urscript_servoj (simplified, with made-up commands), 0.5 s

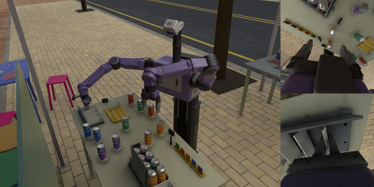R joints 103 63 48 63 88 78 -8, 526 -557 39, 0 0 -100, -35 -94 0, 17. L joints 145 25 46 91 -11 -98 72, 502 140 332, 0 0 -100, 0 -100 0, 94. Torso joints 741. Base. Camera 1323 878 1057, -62 -62 -49, -68 73 -6
right: servoj([1.8046, 1.1022, 0.8323, 1.1053, 1.5383, 1.3679, -0.1437])
right: rq_move(209)
left: servoj([2.5363, 0.4344, 0.8097, 1.5831, -0.1997, -1.7031, 1.2531])
left: rq_move(0)
set_torso([0.741])
set_base([0.000, 0.000, 0.0000])

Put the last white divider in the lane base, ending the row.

right: servoj([1.9347, 1.1317, 0.8067, 1.1517, 1.4695, 1.4828, -0.1674])
left: servoj([2.5363, 0.4348, 0.8095, 1.5840, -0.2004, -1.7022, 1.2530])
set_base([0.000, 0.000, 0.0001])
